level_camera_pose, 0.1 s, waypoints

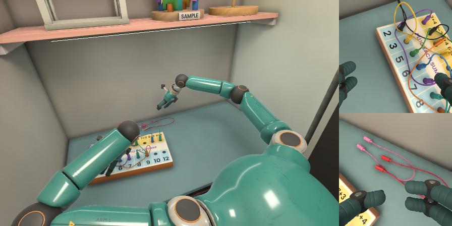R -71 555 939, -52 82 23, 55 12 83, 23, tips 0 -21 129, 12 19 131, -12 19 131. L -256 541 514, -48 83 30, 23 -21 95, 107, tips 0 63 146, 12 -62 147, -12 -61 147. Base. Camera 716, -2 54 84, 100 4 0
R482639485448582523555512583023t500500500i500500500m500500500 L436635379452583530523479595107t500500500i500500500m500500500 B500500500

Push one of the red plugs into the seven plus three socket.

R484648495455583534567505574023t500499499 L436635379451582531524478595107t500499499
